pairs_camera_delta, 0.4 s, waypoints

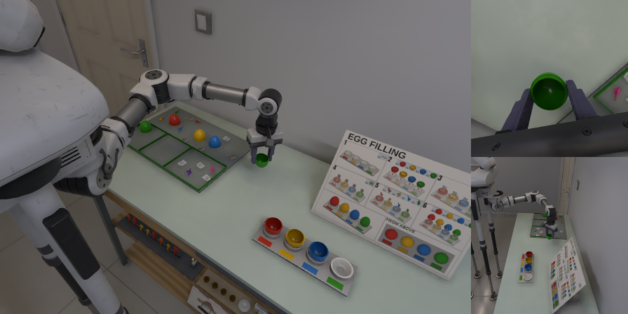R 92 5 982, -5 76 65, -96 15 -24, 49. Base. Camera 761, 5 -76 -65

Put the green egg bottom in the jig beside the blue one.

position x=+82 y=+89 z=-98 rotation rx=+0.4 ry=-11.6 rz=-10.1 grip=-2 | base forward=+0 left=+0 turn_left=+0.0
